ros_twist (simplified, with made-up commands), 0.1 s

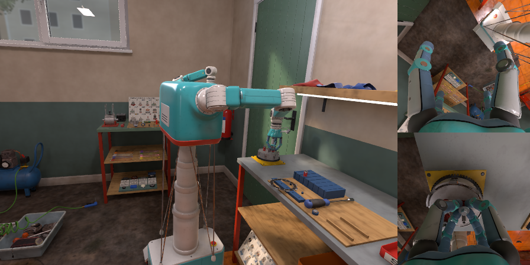R 517 -120 86, 0 0 -100, -81 -59 0, 11, tips 0 -12 122, 11 0 123, 0 12 122, -13 0 122. L 299 363 330, 0 0 -100, 0 -100 0, 126, tips 0 73 123, 73 0 123, 0 -73 123, -73 0 123. Base. Camera -366 -1096 482, 36 90 -24, 93 -36 3

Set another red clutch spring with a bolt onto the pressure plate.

right_twist: {linear: {x: 0.000, y: 0.000, z: 0.000}, angular: {x: 0.00, y: 0.00, z: 0.00}}
right_gripper: {position: 0.000}
right_thumb: {thumb_x: 0.000, thumb_y: -0.024, thumb_z: 0.010}
right_index: {index_x: 0.036, index_y: 0.000, index_z: 0.015}
right_middle: {middle_x: 0.000, middle_y: 0.026, middle_z: 0.017}
right_ring: {ring_x: -0.027, ring_y: 0.000, ring_z: 0.010}
left_twist: {linear: {x: 0.000, y: 0.000, z: 0.000}, angular: {x: 0.00, y: 0.00, z: 0.00}}
left_gripper: {position: 0.126}
left_thumb: {thumb_x: 0.000, thumb_y: 0.000, thumb_z: 0.000}
left_index: {index_x: 0.000, index_y: 0.000, index_z: 0.000}
left_middle: {middle_x: 0.000, middle_y: 0.000, middle_z: 0.000}
left_ring: {ring_x: 0.000, ring_y: 0.000, ring_z: 0.000}
cmd_vel: {linear: {x: 0.000, y: 0.000}, angular: {z: 0.00}}
